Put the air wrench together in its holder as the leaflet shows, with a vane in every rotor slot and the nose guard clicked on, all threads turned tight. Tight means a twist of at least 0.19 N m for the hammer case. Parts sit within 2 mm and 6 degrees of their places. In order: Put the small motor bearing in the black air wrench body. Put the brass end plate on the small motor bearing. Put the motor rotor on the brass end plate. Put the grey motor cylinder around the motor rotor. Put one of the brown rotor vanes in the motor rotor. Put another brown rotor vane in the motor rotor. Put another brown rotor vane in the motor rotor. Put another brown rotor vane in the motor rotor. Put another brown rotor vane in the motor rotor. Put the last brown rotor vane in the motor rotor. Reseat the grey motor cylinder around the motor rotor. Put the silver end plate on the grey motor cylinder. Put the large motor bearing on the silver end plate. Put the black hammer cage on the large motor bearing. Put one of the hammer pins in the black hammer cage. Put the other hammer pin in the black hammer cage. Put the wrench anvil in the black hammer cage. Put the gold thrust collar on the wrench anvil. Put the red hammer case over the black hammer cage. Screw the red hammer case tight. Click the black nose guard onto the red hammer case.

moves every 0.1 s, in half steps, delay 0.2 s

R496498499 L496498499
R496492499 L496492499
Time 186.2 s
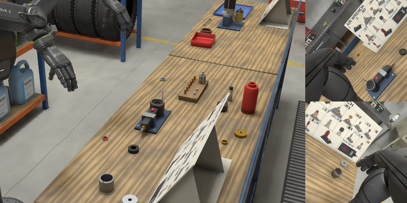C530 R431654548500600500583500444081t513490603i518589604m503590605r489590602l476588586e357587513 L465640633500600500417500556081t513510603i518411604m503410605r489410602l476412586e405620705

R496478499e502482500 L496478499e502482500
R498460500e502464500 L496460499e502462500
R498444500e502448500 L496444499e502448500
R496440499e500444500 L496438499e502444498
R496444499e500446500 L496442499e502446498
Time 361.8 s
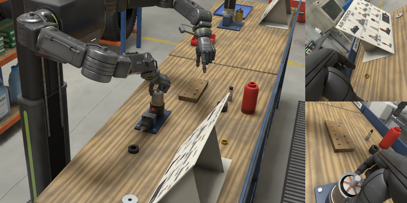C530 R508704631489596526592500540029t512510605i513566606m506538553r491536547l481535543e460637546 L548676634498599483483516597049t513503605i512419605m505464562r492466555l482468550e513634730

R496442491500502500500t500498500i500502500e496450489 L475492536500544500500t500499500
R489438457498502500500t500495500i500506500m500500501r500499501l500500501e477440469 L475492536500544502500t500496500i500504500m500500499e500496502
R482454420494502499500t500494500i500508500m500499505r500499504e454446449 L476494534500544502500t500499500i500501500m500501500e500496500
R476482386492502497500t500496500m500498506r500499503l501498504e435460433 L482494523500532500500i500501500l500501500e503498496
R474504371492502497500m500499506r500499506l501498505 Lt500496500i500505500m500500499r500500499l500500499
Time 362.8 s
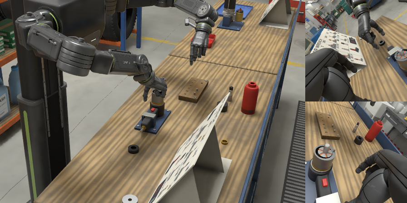C530 R503698601492598520592499539041t512502605i513576606m506536562r491534555l482533548e440624528 L542675645491598485528517595035t513494605i512428606m505463562r492466555l482467550e511635732

R473526365491502496500l500500501e418510461
R473526365492502497500e411524462 Lm500500501
R471526365492502499500e416524469 Lt500501500r501500500
R471526365492500499500e423522476
R473526367491500496500e430524481
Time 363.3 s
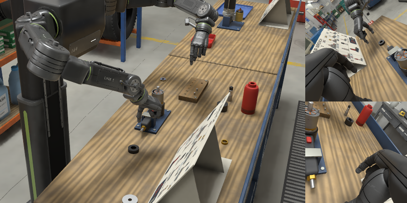C530 R499703575495599515592499538042t512502605i513576606m506537562r491534555l482533550e426625521 L542674645491598485528517595036t513494605i512427606m505463563r491466555l482467550e511635732

R475526368491500496500e438526485
R473526367491502496500e445528490
R473526365491502496500e452528494
R473526365491502496500
R473526367491500496500
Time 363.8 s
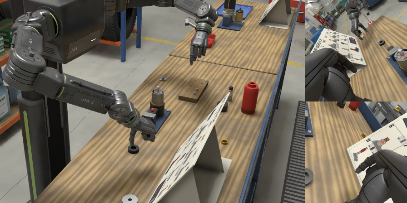C530 R493709544497600509593500537042t512502605i513576606m506537562r491534555l482533550e408631517 L542675645491598485528517595037t513494605i512427606m505463563r492466555l482467550e511635732

R475526368491500496500
R475524368491500496500
R474526371491502496500
R478534395
R483540424494502499500
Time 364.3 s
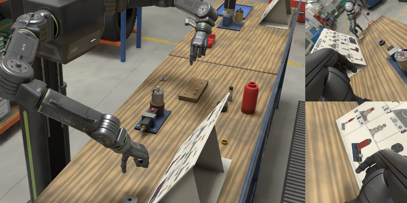C530 R489714519499600504593499537042t512502605i513576606m506537562r491534555l482533550e403637517 L542674645491598485528517595037t513494605i512427606m505463563r492466555l482467550e511635732

R491534458
R495518481496500499500
hold
hold
hold
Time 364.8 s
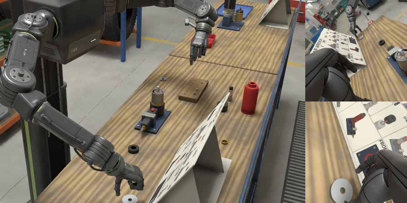C530 R486721503500600501593500536042t512502605i513576606m506537562r491534555l482533550e405643518 L542674645491598485528517595037t513494605i512427606m505463563r492466555l482467550e511635732

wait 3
R500498502
hold
hold
R500520502e516504503
R501540504e521518506
R501548504500502500500
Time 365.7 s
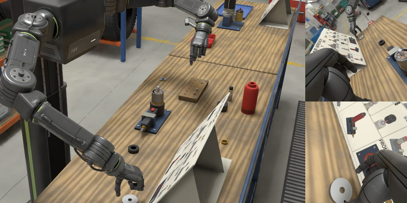C530 R486721503500600500593500536042t512502605i513576606m506537562r491534555l482533550e405643518 L542674645491598485528517595037t513494605i512427606m505463563r492466555l482467550e511635732

R499544504
R498528502
hold
hold
hold
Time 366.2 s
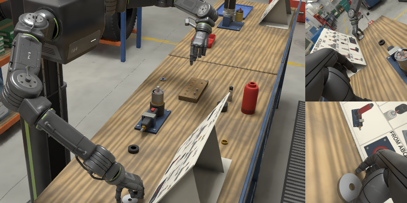C530 R486729503500600500594500535042t512502605i513576606m506537562r491534555l482533550e408647519 L542674645491598485528517595037t513494605i512427606m505463563r492466555l482467550e511635732

Rt501508500i501492500m500500499r500500499l501500499
Rt501515500i501485500m500500497r500500497l501500498
Rt501517499i501483499
R496502499t501515498i501485498m500500497l501500498
R496502499t501513498i501487498m500500497r500500498l500500498
Rt501514498i501486498r500500498
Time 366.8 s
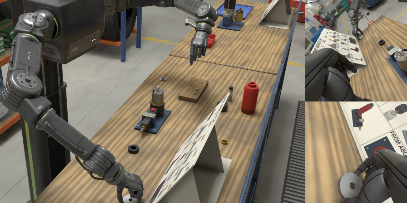C530 R486729503500600500594500535029t513511605i513567606m506537559r492534553l482533548e408647519 L542674645491598485528517595037t513494605i512427606m505463563r492466555l482467550e511635732

Rm500500497r500500498l500500498
Rr500500498
hold
Rt500513498m500501498r500501498l500501498
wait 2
R500484520500492500500r500501498l500501499
R504466543500484500500
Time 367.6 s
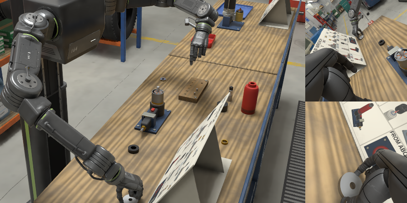C530 R486729503500600500594500535028t513512604i513567605m506537554r492534549l482534544e408647519 L542674645491598485528517595037t513494605i512427606m505463563r492466555l482467550e511635732

R512452579500472500500
R516450604500462500500e505468495
R518454625500456500500e515472497
R521456632500454500500e527474499
R521458634500452500500
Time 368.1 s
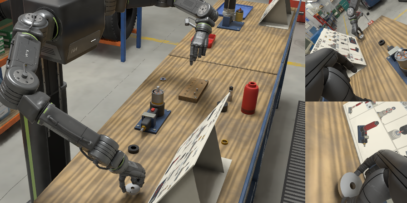C530 R488723513500600500588500547028t512512604i513567605m506538553r492535547l482535543e406643518 L542674645491598485528517595037t513494605i512427606m505463563r492466555l482467550e511635732

R521456634502452500500
R521456634502452500500
R521456634502452500500e555486510
R521456634502452500500e567486514
R521456634502452500500e570482517
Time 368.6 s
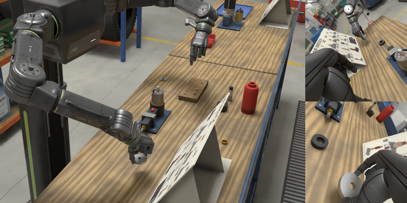C530 R493714543500600500565500576028t512512604i513567605m506538553r492535547l482535543e414638518 L542674645491598485528517595037t513494605i512427606m505463563r492466555l482467550e511634732

R521458634502452500500e575488522
R521458632500452500500e584490529
R521456632500452500500e589490536
R521456632502452500500e592490543
R519458633502452500500e591488549
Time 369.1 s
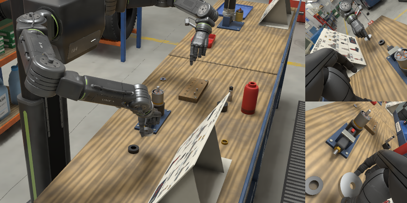C530 R498706568500600500538500592028t512512604i513567605m506538553r492535547l482535543e426635522 L542675645491598485528517595037t513494605i512427606m505463563r492466555l482467550e511635732

R519458633502454500500e591492557
R519458631500454498500e596490568
R519456631502454498500e591494573
R519458631502452498500e592492586
R519456631502452500500
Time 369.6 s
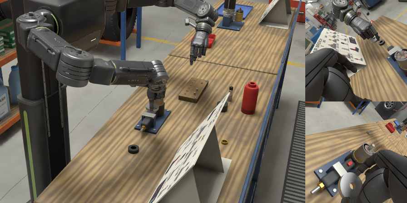C530 R503697599500600500501500600028t512512604i513567605m506538553r492535547l482535543e450632535 L542675645491598485528517595037t513494605i512427606m505463563r492466555l482467550e511635732

R519460631500454500500
R518468625500456500500
R511498595500466498500
R506530560502478498500e532526561
R501536527
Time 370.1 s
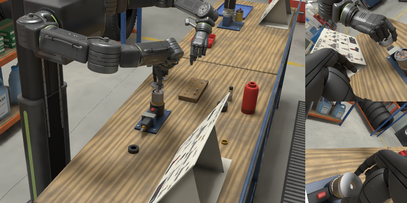C530 R507689624499600500471500596028t512512604i513567605m506538553r492535547l482535543e464632552 L542674645491598485528517595037t513494605i512427606m505463563r492466555l482467550e511635732

R499524508
hold
hold
hold
hold
